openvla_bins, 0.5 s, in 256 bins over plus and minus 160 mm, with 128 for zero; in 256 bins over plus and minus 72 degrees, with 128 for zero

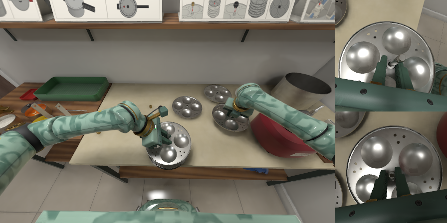R 342 16 601, 19 36 91, 85 41 -34, 16. L 2 112 455, 59 47 66, 10 76 -64, 17. Base. Camera 542, 0 -64 -77

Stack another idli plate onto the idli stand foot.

128 128 128 128 128 128 0 128 138 140 128 128 128 91 128 128 128
